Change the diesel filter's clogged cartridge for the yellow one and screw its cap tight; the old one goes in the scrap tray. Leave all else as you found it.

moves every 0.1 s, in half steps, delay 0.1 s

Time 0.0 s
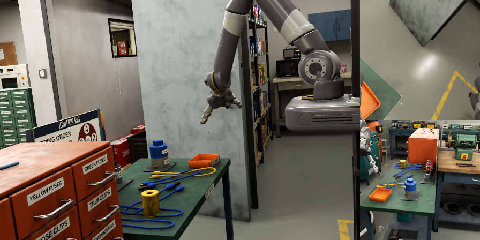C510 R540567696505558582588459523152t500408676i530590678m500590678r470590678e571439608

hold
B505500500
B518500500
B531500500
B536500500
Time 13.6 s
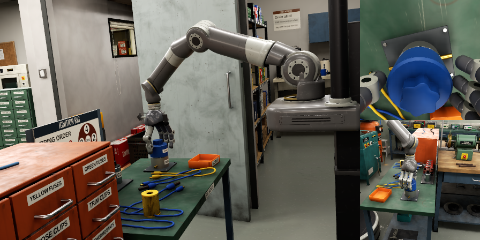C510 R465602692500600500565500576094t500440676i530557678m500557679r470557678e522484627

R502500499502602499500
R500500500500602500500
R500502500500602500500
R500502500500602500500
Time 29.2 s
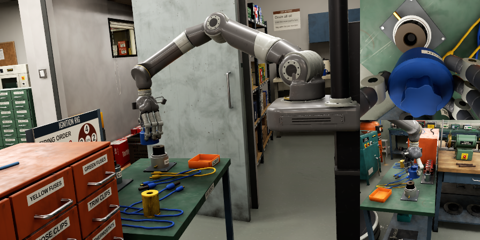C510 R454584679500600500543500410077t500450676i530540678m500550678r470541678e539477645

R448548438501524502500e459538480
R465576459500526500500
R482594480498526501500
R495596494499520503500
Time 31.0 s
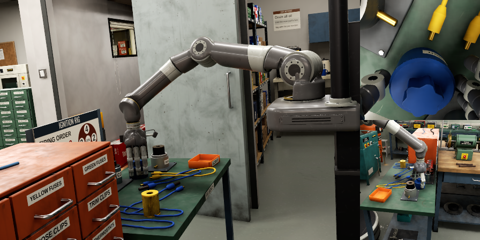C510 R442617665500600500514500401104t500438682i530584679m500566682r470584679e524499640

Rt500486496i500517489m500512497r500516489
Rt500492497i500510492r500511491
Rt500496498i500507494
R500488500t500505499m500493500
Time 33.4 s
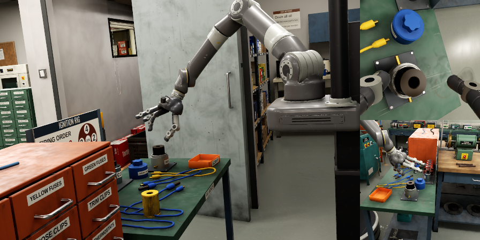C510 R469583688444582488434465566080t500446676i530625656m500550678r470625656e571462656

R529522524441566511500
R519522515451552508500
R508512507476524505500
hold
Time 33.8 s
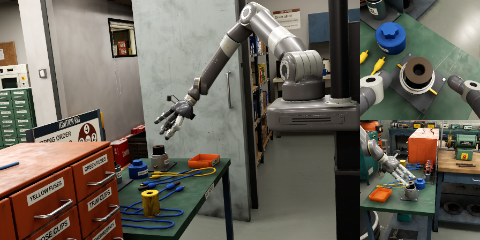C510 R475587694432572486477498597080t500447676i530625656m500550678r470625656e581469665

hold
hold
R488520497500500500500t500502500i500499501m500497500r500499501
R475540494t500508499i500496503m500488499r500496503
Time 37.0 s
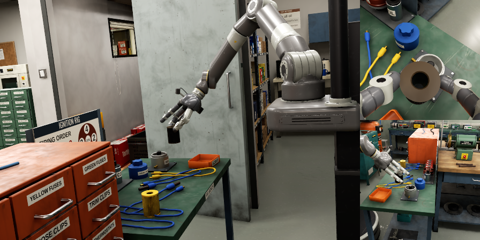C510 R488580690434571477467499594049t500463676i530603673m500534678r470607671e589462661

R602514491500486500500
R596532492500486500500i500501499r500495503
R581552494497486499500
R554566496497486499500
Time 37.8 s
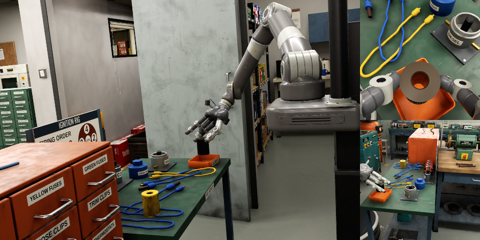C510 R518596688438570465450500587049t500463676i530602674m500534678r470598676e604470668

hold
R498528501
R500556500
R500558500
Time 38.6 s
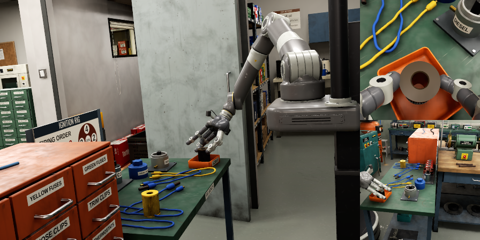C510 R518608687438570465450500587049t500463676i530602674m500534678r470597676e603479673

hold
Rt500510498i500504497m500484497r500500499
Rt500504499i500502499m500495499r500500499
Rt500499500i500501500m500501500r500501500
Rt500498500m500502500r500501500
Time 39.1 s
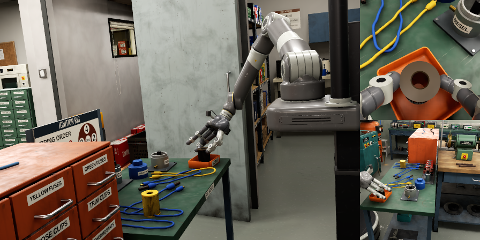C510 R518608688439571465450500587049t500462676i530601674m500535678r470597675e603479673

Rt500497500m500503500
Rt500496500i500499500m500504500
Rt500488500i500511493m500511500r500513493
Rt500490500i500514491r500520488
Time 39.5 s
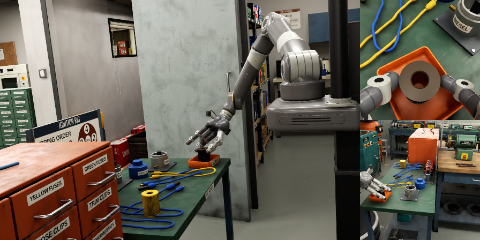C510 R518608688439571465450500587056t500459676i530602674m500538678r470598676e603479673

Ri500513491r500518488
Ri500508494r500511492
R500496500r500509493
R500472500500498500500i500505496m500501500r500505496
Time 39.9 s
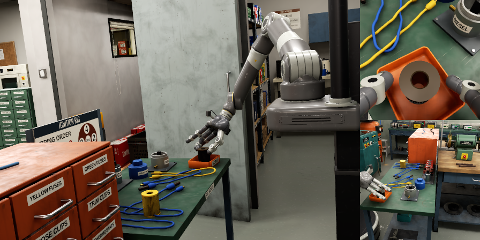C510 R518608688439571465450500587074t500450676i530615665m500548678r470617663e603479673

R498446496i500505495r500505495
R493432481500498500500i500505495
R485430460500496500500i500505496
R478450435i500506495
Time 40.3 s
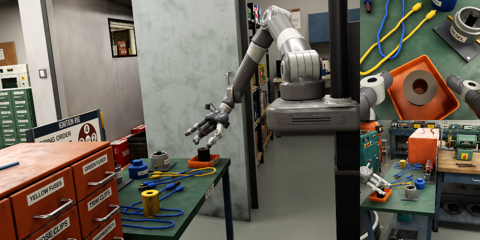C510 R517598686439571465449500586075t500450676i530619662m500548678r470623658e603471669

R469472417500496500500i500503497
R467488407i500504496
R466496406498496501500
R466500406498496501500
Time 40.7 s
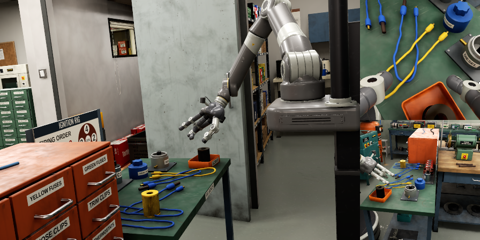C510 R511590669440571464448499585075t500450676i530622659m500548678r470624657e601461662

R467500407500496500500
R466498406500496500500e490498498
R466498406500496500500e490504503
R468500406498496501500
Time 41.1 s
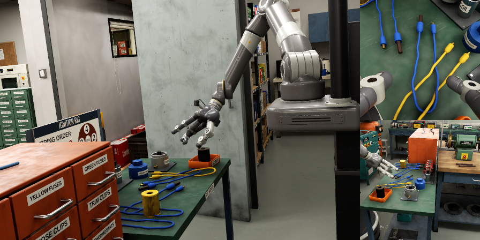C510 R503590648441571462445499584075t500449676i530625657m500548678r470624657e599460661

R467500407498496501500
R466500406500496500500
R468500405500496500500
R466500406
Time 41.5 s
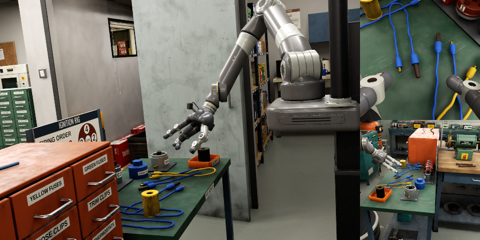C510 R496591627442571460443500582075t500449676i530625656m500548678r470624657e595463663

R466498406500496500500
R467498407
R466500406500496500500
R466500406
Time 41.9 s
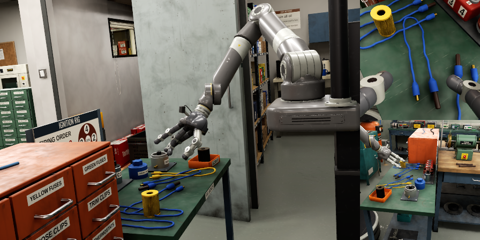C510 R488590606444571458440500580075t500449676i530625656m500548678r470624657e589472668

R467500407499498503500
R467498407499496503500e444576518
R468500406e429566505
R467504407500496500500e419560492
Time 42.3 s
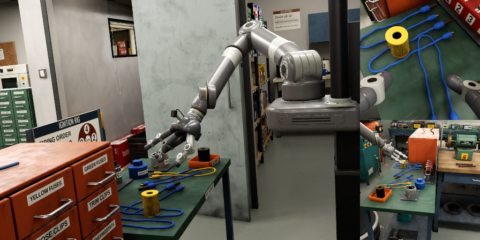C510 R481590585444571456438500579076t500449676i530625656m500548678r470624657e577487673

R467508409e418560486
R473518426498498501500e430560485
R480526445498496501500e447558488
R491520471
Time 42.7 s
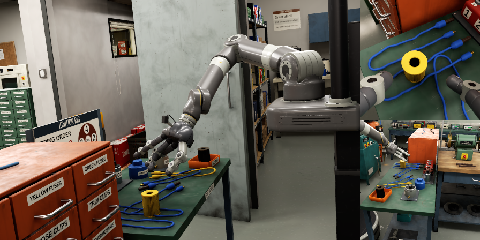C510 R474593565445571455436500577076t500449676i530625656m500548678r470624657e560500670

hold
hold
hold
R489520492t500501500m500499500
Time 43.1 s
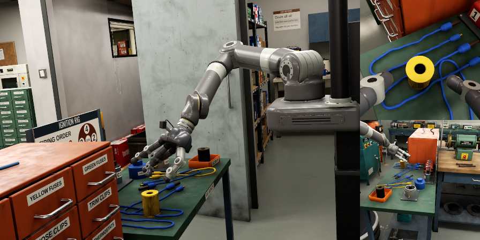C510 R472595562446570454436500576076t500449676i530625656m500548678r470624657e556505670

R479538484
R475546481
R476546483
R480540485
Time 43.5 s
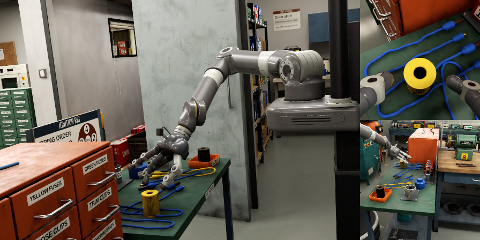C510 R469602559446570454435500576075t500450676i530625656m500548678r470624657e551512668

R483532488e481538489
R490518494e489528496
hold
hold
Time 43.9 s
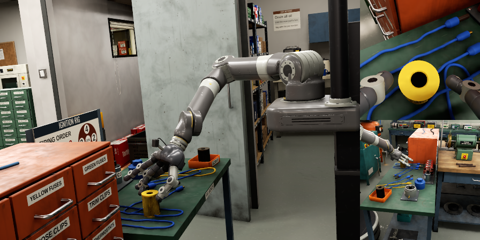C510 R465609556446570454435500576074t500450676i530625656m500548678r470624657e547520666

hold
Rt500504500m500496500
Rt500512500m500488500
Rt500512500m500488500
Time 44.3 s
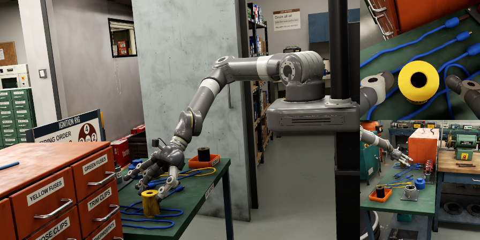C510 R465609556446570454435500576071t500452676i530625656m500546678r470624657e547520666

Rt500512500m500488500
Rt500502500i500500501m500497500
Rt500505499i500496503m500491498r500497503
Rt500510498i500493506m500484496r500494505
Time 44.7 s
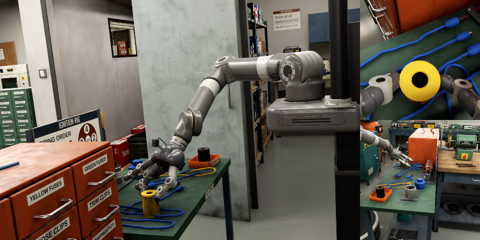C510 R465609556446570454435500576051t500461676i530626656m500536678r470624657e547520666

Rt500514497i500490508m500479494r500493506
R500494500i500493505m500481495r500492506
R500472500500502500500t500515496i500496503m500479494r500492506
R500444500i500499501r500492506
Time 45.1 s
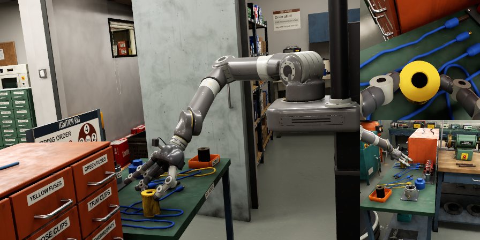C510 R465608556446570454436500577048t500463676i530609670m500533678r470616664e547519666

R502424504502504499500t500514497i500501500r500492505e508428498
R502412513502508499500r500492505e517420498
R500416533500510500500r500492505e536408505
R501428557500508500500i500499500r500492505e552408506
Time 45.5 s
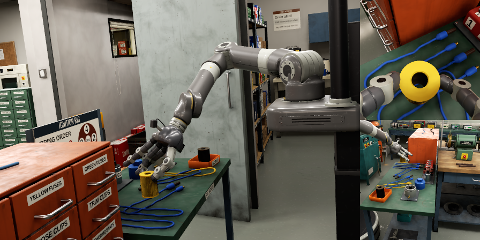C510 R465591558444571457439500580047t500463676i530608670m500534678r470606670e549505666

R501448580500508500500r500492504e565422511
R500470593500508500500e570436511
R501486599500508500500e567450510
R501496599499508498500i500506496r500497501e561456506
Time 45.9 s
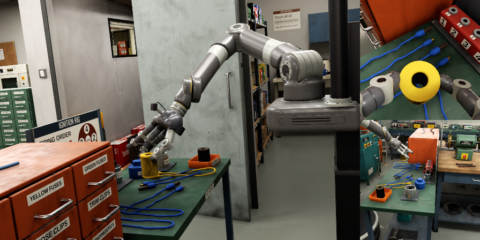C510 R465581577441571461445500583047t500463676i530602674m500534678r470597675e563487668

R502500601501508497500
R500500602502510499500
R499500600500510500500
R501502599500508500500
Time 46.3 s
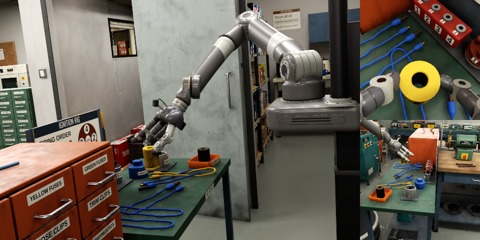C510 R466581599439571465451500587047t500463676i530603674m500534678r470595676e575476667

R500500602502508499500
R499498600502510499500
R499496600500510500500
R502500601500510500500
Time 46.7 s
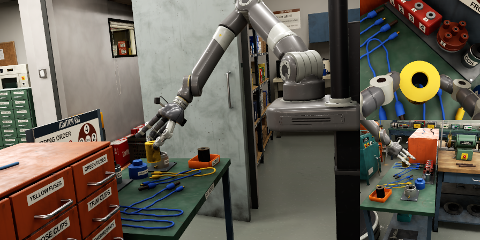C510 R466581622437572470457500590047t500463676i530603673m500534678r470595676e575459655

R500500602502510499500
R501500599502508499500
R501498599501508502500
R502500601501510502500
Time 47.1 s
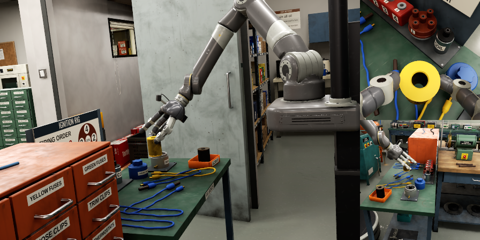C510 R466581645435572474463500593047t500463676i530603673m500534678r470595676e573455651

R502500601500510500500
R499500600500510500500
R499500600501510502500
R501500599501510502500
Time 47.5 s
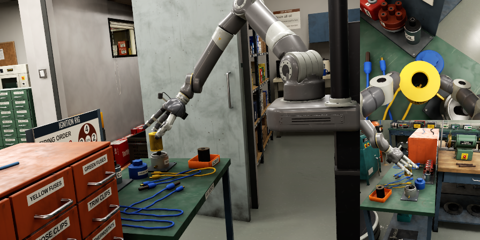C510 R466581667433571479469500595047t500463676i530603673m500534678r470595676e572458653

R502502597500510500500
R500506589500508500500
R500520569501510502500
R502532546501510502500
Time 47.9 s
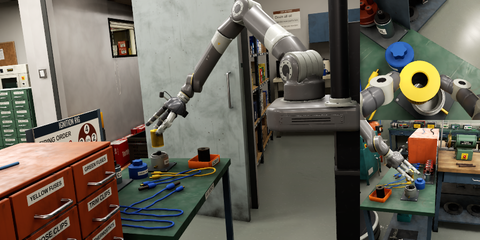C510 R466582688432571483475500597047t500463676i530603673m500534678r470595676e571463657

R501522521
hold
hold
hold
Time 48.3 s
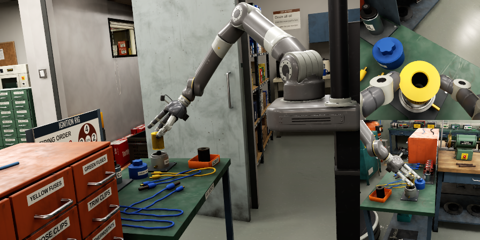C510 R466586692431570485479500598047t500463676i530603673m500534678r470595676e570468660

R501514497
R501526497
R499534498
R500534500
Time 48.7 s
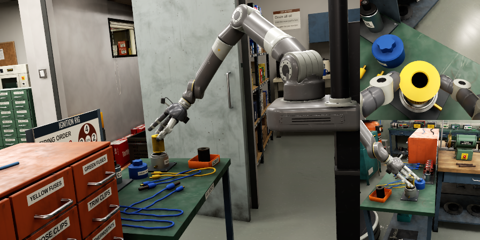C510 R466590692431570485479500598047t500463676i530603673m500534678r470595676e570469662

R499540498
R500542500
R500540500
R500532500
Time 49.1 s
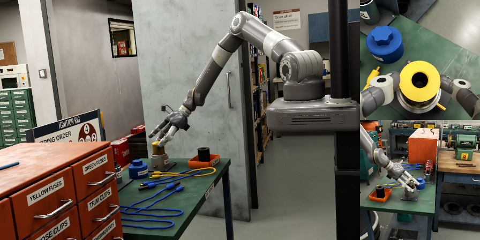C510 R466599692431570485479500598047t500463676i530603673m500534678r470595676e570476665

R502518499
hold
hold
R500502500
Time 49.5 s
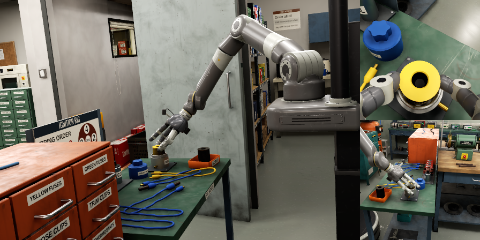C510 R466602692430570485479500598047t500463676i530603673m500534678r470595676e570479667

Rm500485496
Rt500504502m500492500r500499501
Rt500482507i500498501m500510505r500498501
Rt500458504i500492503m500534505r500497501
Rt500449498i500495502m500549500r500497501
Rt500460494i500499499m500537497r500498501
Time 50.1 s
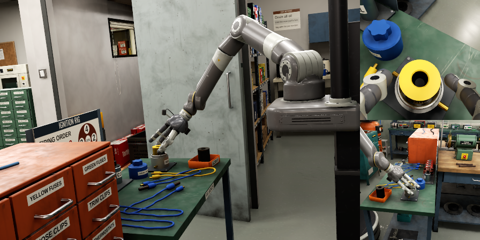C510 R466602692431570485479500598094t500438682i530594678m500556684r470592677e570479667

Rt500480495i500501499m500521496
Rt500491497i500501498m500513496
Rt500494498i500503498m500508498
R500496500502498499500t500501499i500499497m500499499r500495501
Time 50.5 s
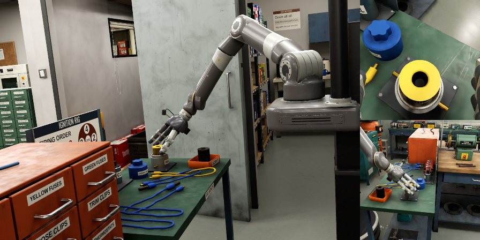C510 R466602692431570485479500598152t500409677i530587682m500588679r470591678e570479667

R500476500508492498500t500511499i500492496m500489499r500488500
R500454500519482498500r500488500
R499450498538460495500t500510499i500496497m500490499r500490499
R496454497554440492500t500508500i500491499m500488500r500490500
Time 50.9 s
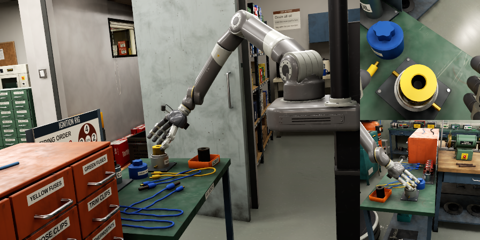C510 R467596692433573486468489594136t500419676i530578679m500578678r470578678e569475664

R489458490560432491500t500507500i500489500m500488500r500489500
R481460483557428490500t500507500i500489500m500489500r500489500
R474466473555426489500t500507500i500496500m500495500r500496500
R468476466552424488500t500507499i500496500m500496500r500496500
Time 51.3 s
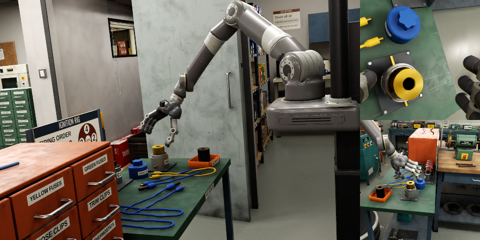C510 R464586689445583488425458552114t500427676i530567678m500564678r470565678e564465655

R465486464547422486500t500508499i500496500r500496500
R464492462544422485500t500502500i500495500
R464496462542420486500t500502500i500497500
R463498460538418486500t500499500i500500499r500500499
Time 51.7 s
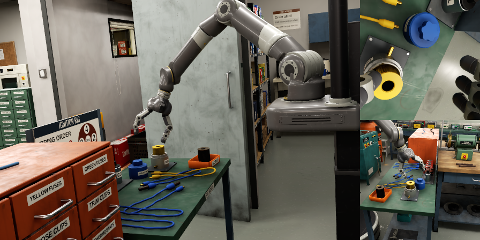C510 R456584681460591491410459484105t500433676i530562678m500562678r470562678e554463647

R466500461533418486500t500504500i500498500m500497500r500498500
R464502462531418485500t500503500i500499500m500499500r500499500
R464502462528416484500r500500501e449526471
R464506462524414482500m500501500r500501500
